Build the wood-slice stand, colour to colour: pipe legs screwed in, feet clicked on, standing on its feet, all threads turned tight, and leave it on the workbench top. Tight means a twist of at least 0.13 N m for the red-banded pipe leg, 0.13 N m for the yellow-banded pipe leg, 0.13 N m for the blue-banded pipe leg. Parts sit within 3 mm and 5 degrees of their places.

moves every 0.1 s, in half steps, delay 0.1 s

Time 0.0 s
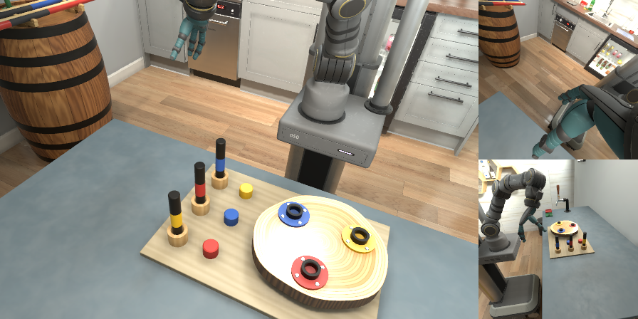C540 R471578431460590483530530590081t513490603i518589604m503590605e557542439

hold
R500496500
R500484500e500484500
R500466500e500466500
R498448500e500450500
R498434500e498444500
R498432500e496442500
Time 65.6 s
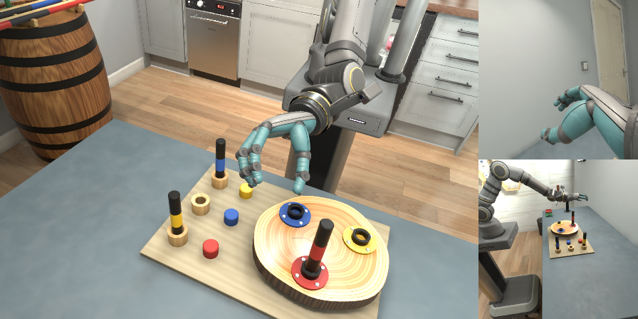C540 R513569323495548412406468489045t513511604i520568605m505568605e559519433

R468508550535484512500
R469512555535484510500
R468516561537484511500
R467520570539484511500
R466526578541482511500
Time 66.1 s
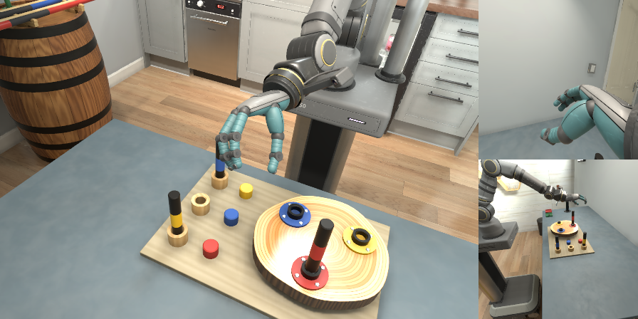C540 R507572334499568427411466469045t513510604i520568605m505568605e558514440

R469530587543482511500
R470532593545482510500
R474536600545482508500
R477542606546482506500
R478546612546482506500
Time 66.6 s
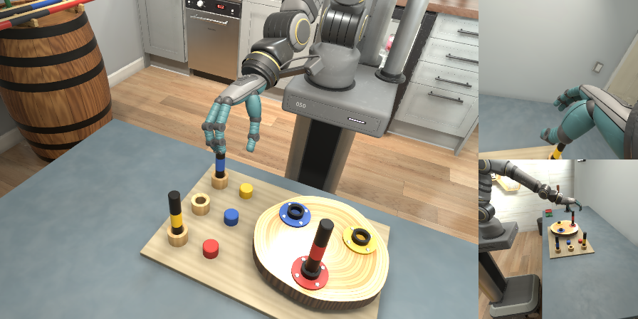C540 R501578351501586449419471449045t513510604i520568605m505568605e557510449

R482548617546484506500
R481550619548484506500
R483550619548484504500
R482552615546484504500
R485552607542486503500
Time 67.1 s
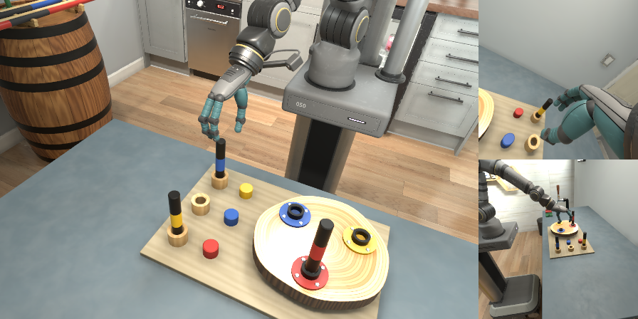C540 R497589375501598479427486433045t513510604i520568605m505568605e556507457

R488556581532490502500
R492556551520494500500
R495542524
hold
R500508502502500500500
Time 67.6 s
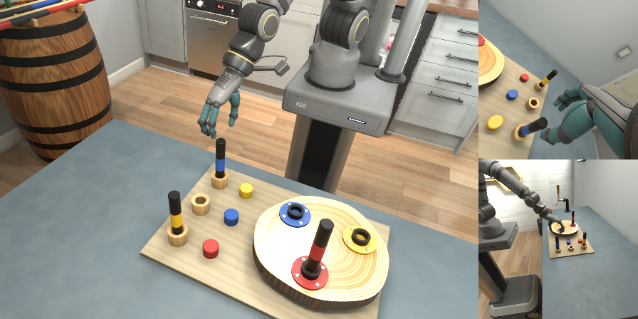C540 R495599391500600499432499427045t513510604i520568605m505568605e555507458

hold
hold
hold
hold
hold
hold
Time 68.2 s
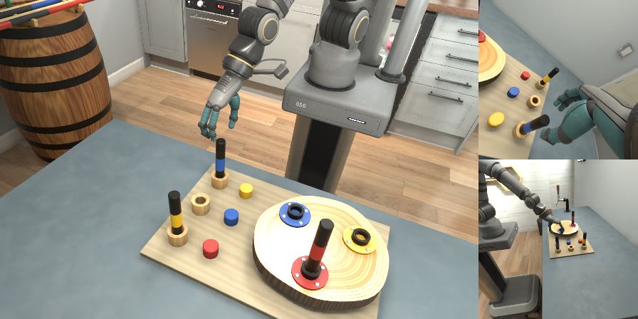C540 R495600391500600500432500427045t513510604i520568605m505568605e555507457

R498500498
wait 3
R500518498t500503500i500498500m500498500
R500538498i500499500m500499500
R500556498t500508500i500497500m500496500
R500562498t500504500i500496500m500495500
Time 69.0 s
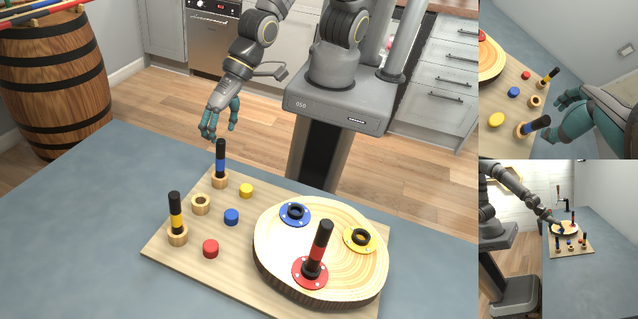C540 R495602391500600500432500427043t513512604i520567605m505567605e554508456

R500556498t500508500i500490500m500490500
R500544500t500511500i500488500m500488500
R500528500t500506500i500493500m500494500
Rt500505499i500498499m500497499
Rt500510498i499495499m500495498
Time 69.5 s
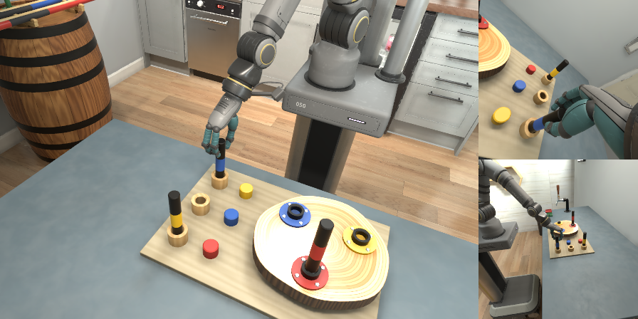C540 R495613391500600500432500427020t513523604i520556605m505555606e549511452

Rt501514496i499493498m500492497
hold
Rt501512496m500492497
Rt500510497i500496499m500493498
Rt500507498i500497499m500494498
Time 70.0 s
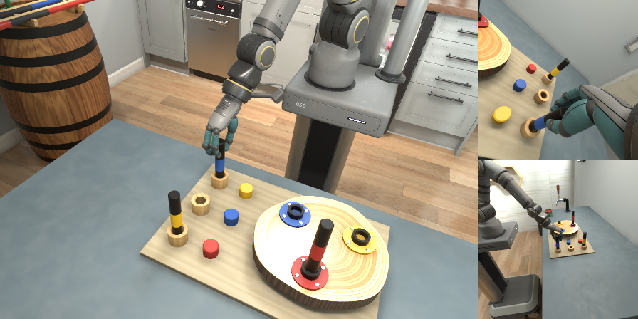C540 R495613391500600500432500427014t514527604i519553605m505554605e549511452

hold
hold
R498478500
R500454500
R502422496
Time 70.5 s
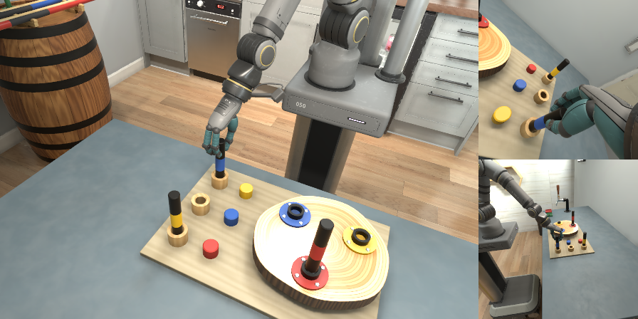C540 R495612391500600500432500427015t514526604i520553604m506554605e549511452

R511404489500498500500
R534400468500494500500t500510497
R561410447500490500500t500511496i499496499m499493497
R588436424500478500500t500513496m499492497
R606464412500466500500
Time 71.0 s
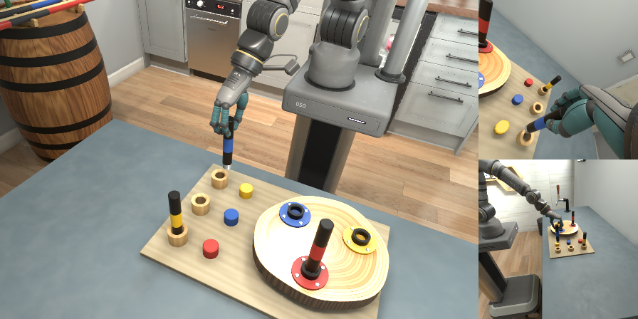C540 R501595386500600500434500425014t514526604i520553604m505554605e558506457

R613484405500456500500i499495499
R617492402500450500500
R617494402500450500500
R612498407500452498500
R590508424498462498500
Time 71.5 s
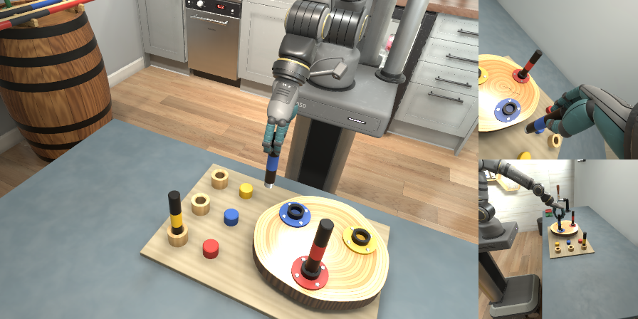C540 R523591367499600500459500409014t513527604i519552605m505554605e561507455

R563518447498472498500
R536518470
hold
R504504497500498500500
hold
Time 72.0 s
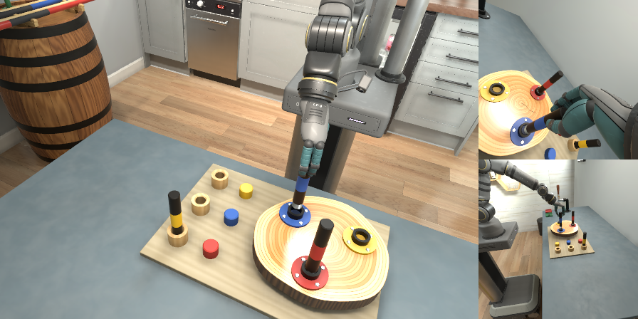C540 R534594358500600500474500403014t513527604i519552605m505554605e560509449

R498498500
R498498500
hold
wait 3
R500508500
R500518500
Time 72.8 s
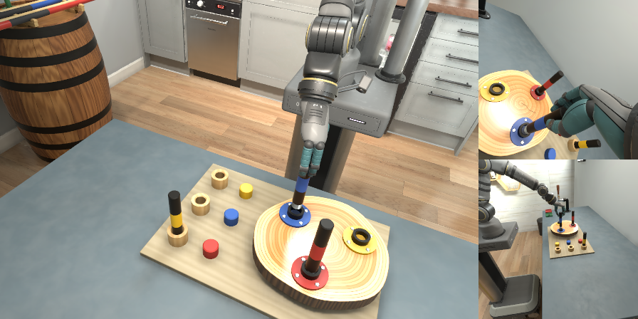C540 R534594358500600500474500403014t513527604i519552605m505554605e560509449

R500526500
R500526500
R498518500
hold
R498502500
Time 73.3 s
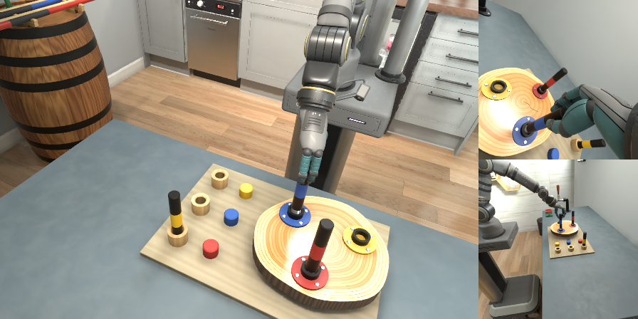C540 R534598358500600500474500403014t513526604i519552605m505553605e559510447

hold
hold
R498504500500528500500
R498504500500558500500e561502479
R498504500500584500500
R496502500500606500500
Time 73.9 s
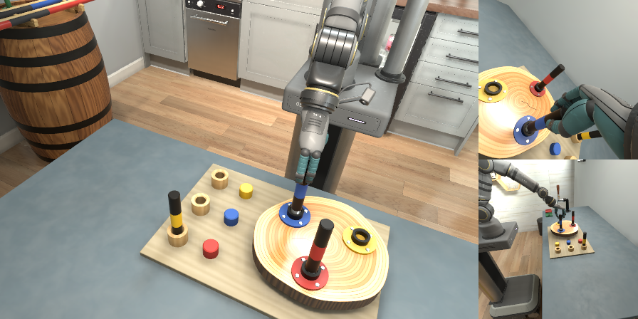C540 R534599358500600500459500409014t513526604i519552605m505554605e562510446

R494502499500624500500
R494500499500638502500
R494500499500646504500
R494500501501648504500
R496500501502648502500
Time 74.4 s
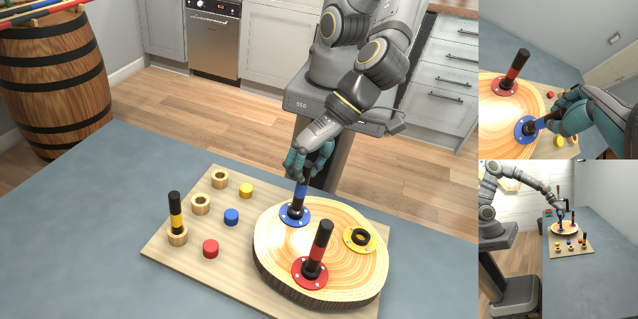C540 R534599358501600500404501472014t513526604i519552605m505554605e580516436

R496500501502648502500
R498500502500648502500
R500500502500646500500
R500502504500642500500
R501502504502606498500
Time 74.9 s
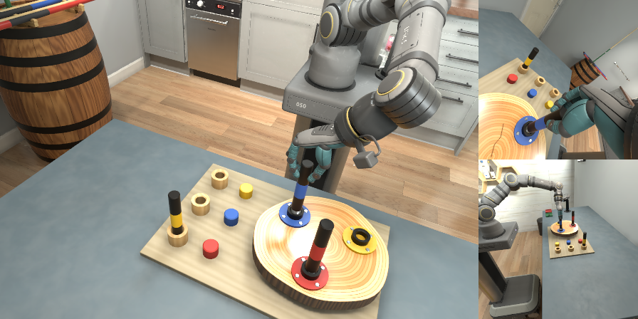C540 R533599358500600499425501566014t513526604i519552605m505554605e581535418

R501502504502562498500
hold
hold
R502500502
hold
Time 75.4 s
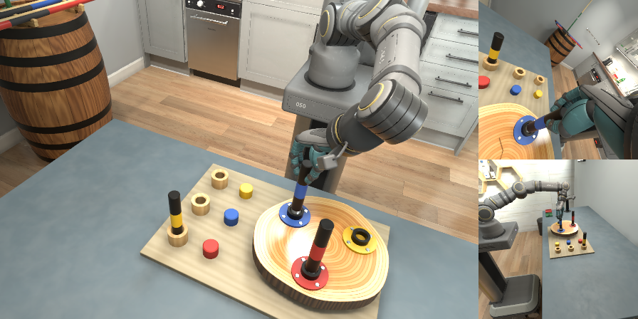C540 R533599358500600500454500589014t513526604i519552605m505554605e570548411

Rt500507498i500498499m500496499
Rt500501500i500499500m500499500
R502502502500480500500t500499500i500501500m500501500
R502500502500438500500t500498500i500502500m500502500
R502500502500394500500t500498500i500502500m500502500
R503498504500366500500t500498500i500503500m500503500
R503498504500354500500t499493500i500507500m500506500
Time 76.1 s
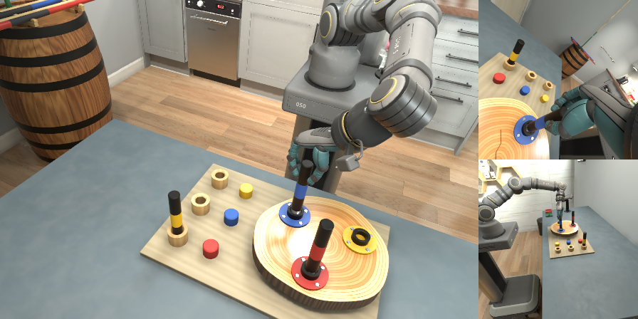C540 R534599358500600499427501568019t514523604i520554605m505556605e577541414

R501500504500350500500i500507500
R502500502500348502500
R502500502500348502500
R504500502500352500500
R504502502500360500500t500499500
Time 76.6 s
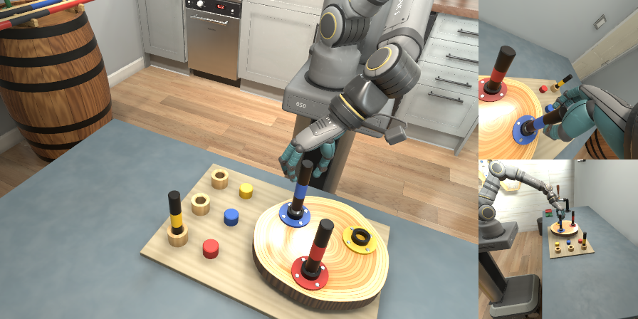C540 R534599359500600500404500473032t513517604i520562605m505562605e584519433

R502502502500368500500
R498498500498382500500
R496496500498394500500
R494494497498404500500e399494534
R494494497498404500500
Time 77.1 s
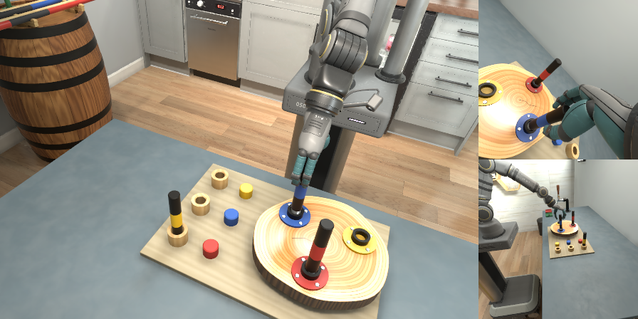C540 R535600359500600502457501410033t513517604i520562605m505562605e567510445

R497494496498402500500
R497494496496396498500e393526515
R499494496497384496500
R499494496497370494500
R499494496499358494500
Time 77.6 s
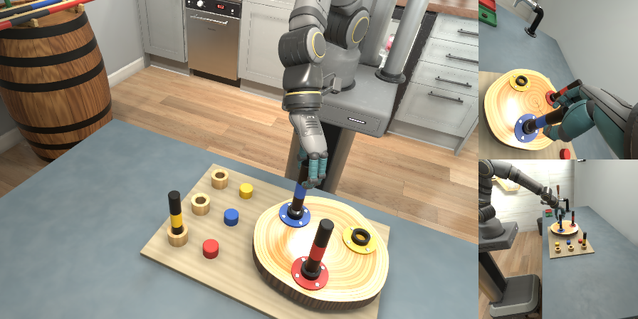C540 R534599359498600501526502404033t513516604i520562605m505562605e547513449

R496496498499354496500
R496498500498352498500
R496500501500352498500t500503500i500498500m500497500
R498500502500352498500t500508500i500493500m500492500
R498502502502360500500t500510500i500490500m500495500
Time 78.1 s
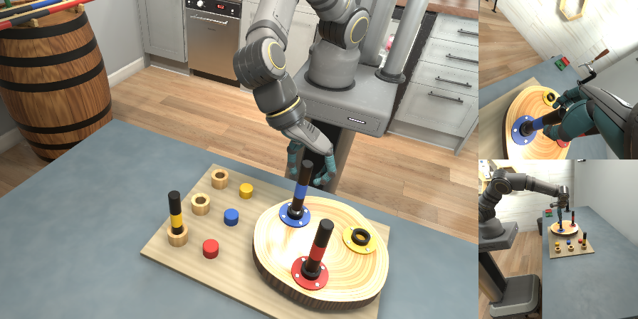C540 R534599358500600499596500471030t513518604i520561605m505560605e531530438

R500502504502398500500t500504500i500496500m500495500
Rt500498500i500496500m500496500
R501500504502478500500t500502499i500500499m500498499
Rt501509498i500497499m500497498
Rt501516496i499494498m500494497
